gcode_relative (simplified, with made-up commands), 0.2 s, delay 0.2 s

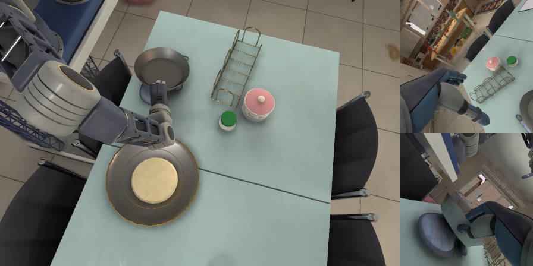R 538 -82 65, -21 61 -76, -25 72 65, 0, tips 13 36 104, 17 47 105, 3 45 105, -10 46 101. L 621 84 394, 0 0 -100, -100 0 0, 81, tips 13 10 103, 18 -89 104, 3 -89 105, -11 -90 102. Camera 762 -481 807, -5 36 -93, 97 25 5

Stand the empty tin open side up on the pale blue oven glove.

T1 G91 G1 X0.4 Y-1.2 Z-5.8
